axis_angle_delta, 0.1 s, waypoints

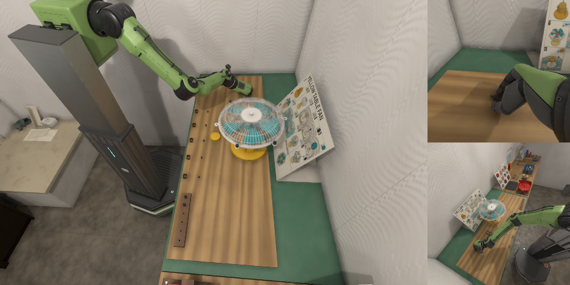R 429 -574 23, 48 1 -87, 3 -100 0, 11, tips 15 29 124, 16 66 125, 6 43 74, -10 40 66. Base. Camera -583 -811 887, 55 26 -79, 35 -93 -7

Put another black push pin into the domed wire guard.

position: 0.1 -0.1 -0.2; rotation: 0.12 0.22 -0.97 0.8; gripper: 0.2; thumb: 0.1 1.0 -0.3; index: 0.1 -1.1 -0.3; middle: 0.0 0.0 -0.2; ring: 0.0 -0.1 -0.1
